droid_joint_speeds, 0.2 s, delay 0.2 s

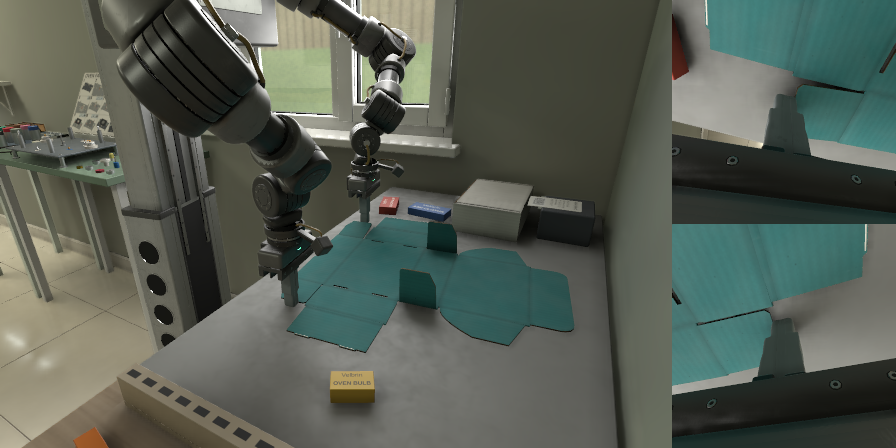R joints 54 27 -115 100 -51 -38 -20, 315 -198 812, 0 0 -100, -8 -100 0, 0. L joints 56 26 -112 98 -56 -35 -27, 339 193 825, 0 1 -100, -7 -100 -1, 0. Torso joints 946. Base. Camera 625 -751 1224, -34 86 -39, 94 35 -3

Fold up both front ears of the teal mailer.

[0.00, -0.01, 0.00, 0.00, -0.01, 0.00, 0.01, 1.00, 0.06, 0.06, 0.12, 0.28, 0.01, 0.04, 0.08, 1.00, 0.000, 0.000, 0.000, 0.00]
